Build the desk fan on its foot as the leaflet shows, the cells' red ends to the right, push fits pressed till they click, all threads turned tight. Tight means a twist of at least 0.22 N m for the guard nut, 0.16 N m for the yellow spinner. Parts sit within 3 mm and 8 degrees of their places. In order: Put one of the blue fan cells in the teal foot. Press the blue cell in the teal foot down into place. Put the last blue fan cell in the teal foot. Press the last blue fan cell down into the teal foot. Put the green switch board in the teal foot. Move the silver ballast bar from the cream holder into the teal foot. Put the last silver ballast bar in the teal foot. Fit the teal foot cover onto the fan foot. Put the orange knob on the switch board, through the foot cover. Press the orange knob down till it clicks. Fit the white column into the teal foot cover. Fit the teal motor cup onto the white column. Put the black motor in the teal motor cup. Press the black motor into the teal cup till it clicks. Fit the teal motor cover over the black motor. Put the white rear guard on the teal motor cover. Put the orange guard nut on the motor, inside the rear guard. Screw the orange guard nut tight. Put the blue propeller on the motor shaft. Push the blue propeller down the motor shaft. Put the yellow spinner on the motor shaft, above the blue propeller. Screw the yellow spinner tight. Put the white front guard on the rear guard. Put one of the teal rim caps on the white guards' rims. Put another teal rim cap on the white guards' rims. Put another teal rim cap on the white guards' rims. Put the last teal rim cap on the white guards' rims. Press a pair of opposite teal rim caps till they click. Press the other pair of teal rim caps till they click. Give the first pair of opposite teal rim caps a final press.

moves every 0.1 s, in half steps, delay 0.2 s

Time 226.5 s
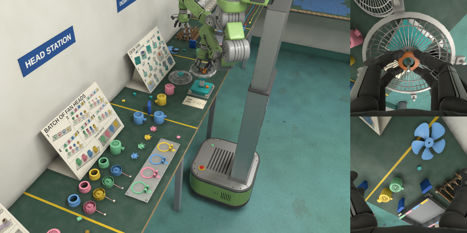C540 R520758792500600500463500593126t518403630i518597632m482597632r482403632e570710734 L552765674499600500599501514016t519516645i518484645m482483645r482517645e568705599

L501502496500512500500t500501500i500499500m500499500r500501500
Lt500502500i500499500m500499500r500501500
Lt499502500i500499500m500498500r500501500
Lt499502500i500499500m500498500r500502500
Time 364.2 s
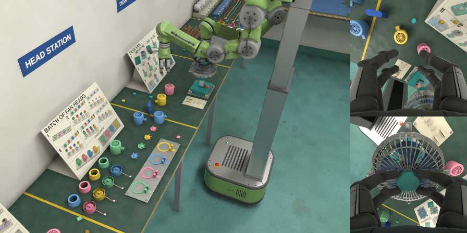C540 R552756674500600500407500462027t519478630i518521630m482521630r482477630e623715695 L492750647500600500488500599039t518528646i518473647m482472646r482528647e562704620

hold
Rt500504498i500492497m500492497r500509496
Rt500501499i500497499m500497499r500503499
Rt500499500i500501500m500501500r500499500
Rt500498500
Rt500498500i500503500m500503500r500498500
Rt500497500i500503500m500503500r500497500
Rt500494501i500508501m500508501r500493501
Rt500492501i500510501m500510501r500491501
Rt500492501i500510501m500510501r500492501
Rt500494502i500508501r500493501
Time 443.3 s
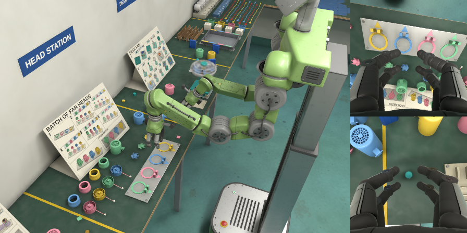C540 R519789608454587520540500592033t519475646i518525647m482525647r482475647e626741582 L486766512500600500474500403031t518523646i518477647m482477647r482523646e556731497

R480500510480502457500
R480500510480502457500
R482498511484500460500
R489496506491500476500
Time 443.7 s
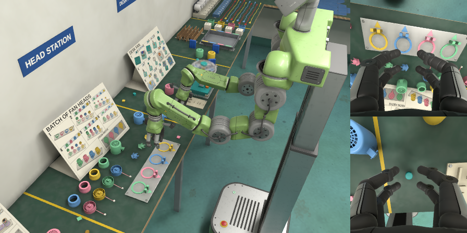C540 R514790610485599507540500591033t519475646i518525647m482525647r482475647e602732588 L486766512500600500474500403031t518523646i518477647m482477647r482523646e556731497

hold
hold
R504496499500500502500
L504496501
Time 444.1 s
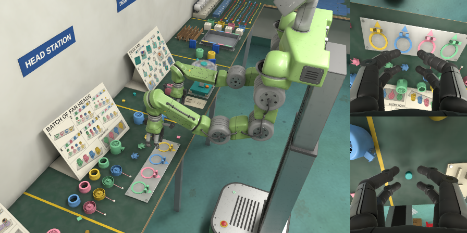C540 R512790611501600500540499592033t519475646i518525647m482525647r482475647e587724592 L485766512500600500474500404031t518523646i518477647m482477647r482523646e556731497

R502488500e498484502 L502488500e498488502
R502472500e498468502 L500472500e498474502
R502458500e498456502 L502456500e498458502
R504450501e498452502 L504448499e498450502
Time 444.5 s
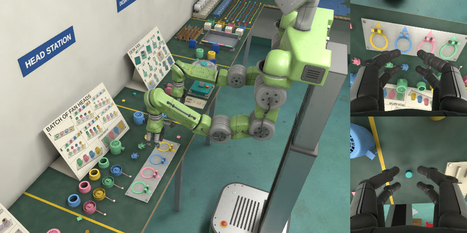C540 R512788611500600500540500592033t519475646i518525647m482525647r482475647e587723592 L486764512500600500474500403031t518523646i518477647m482477647r482523646e556730497

R504446501e496450501 L504446499e498448502
R502452498e496454501 L504452501e496454501
R502464498e496460501 L502464500e498466502
R502480500e496474501 L500480500e496480501
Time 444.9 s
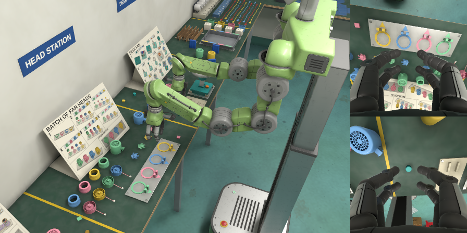C540 R512777611500600500540500592033t519475646i518525647m482525647r482475647e588713592 L486753512500600500474500403031t518523646i518477647m482477647r482523646e556720497

hold
hold
hold
L504496499
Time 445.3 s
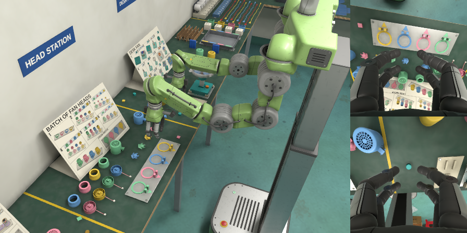C540 R512774611500600500540500591033t519475646i518525647m482525647r482475647e588707592 L486750512500600500474500404031t518523646i518477647m482477647r482523646e556715497

Rm500499500r500501500
R502500498500508500500t500501500i500497499m500496499r500503499
R500506498500518500500t500506498i500490497m500489497r500511497
R500510498500532500500t500502500i500496499m500496499r500504499
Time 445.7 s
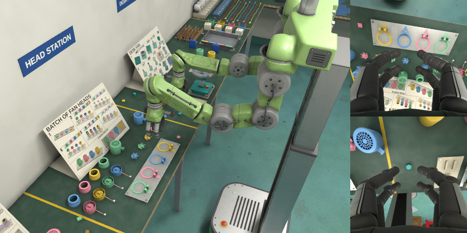C540 R512773611500600500541500591033t519475646i518525647m482524647r482475647e588707592 L486749512500600500474500403031t518523646i518477647m482477647r482523646e557715497

R503514496500544500500t500499501i500502501m500503501r500498501
R503516496500554500500
R503514496500558502500
R501512496500558502500
